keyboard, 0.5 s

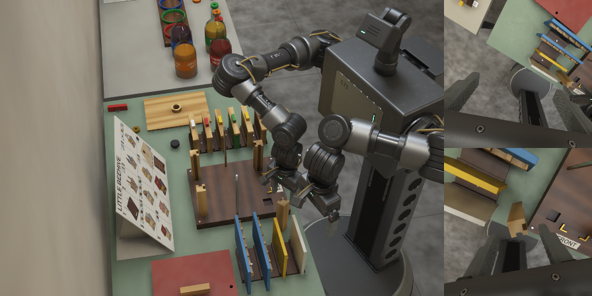R 154 1439 1128, 0 100 -1, -75 1 67, 60. L 204 1185 860, 0 100 0, -49 0 87, 110. Base. Camera 2382, -2 73 68, 100 3 0

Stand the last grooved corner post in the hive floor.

R> f44 q1
